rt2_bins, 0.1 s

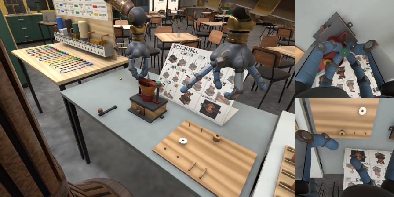R 499 -370 1049, 0 0 -100, 71 71 0, 46, tips 0 -33 163, 146 0 158, 0 33 163, -146 0 158. L 520 78 988, 0 0 -100, -7 100 0, 20, tips 0 19 179, 20 -1 178, 0 -20 179, -20 -1 178. Base. Camera -72 -517 1343, 64 57 -52, 67 -74 0

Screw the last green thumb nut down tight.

0 128 128 128 128 128 128 195 128 128 128 128 128 128 128 128 128 128 128 128 128 128 128 128 129 91 248 128 128 128 128 128 128 128 128 128 128 128 128 128 128 128
